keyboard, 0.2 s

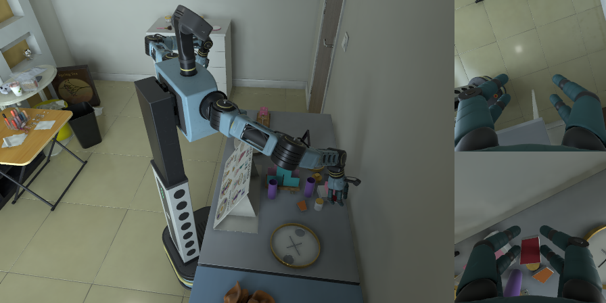R 439 1037 851, 22 96 -15, -56 0 -83, 28, tips 19 -22 131, 19 22 131, -19 24 132, -19 -24 131. L -210 903 1759, -29 94 15, 46 1 89, 67, tips 19 42 131, 19 -42 131, -19 -41 131, -19 42 131. Base. Camera 1926, -2 66 75, 100 3 0

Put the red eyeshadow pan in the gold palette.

R> a7 r25 w8 e8 L> x1
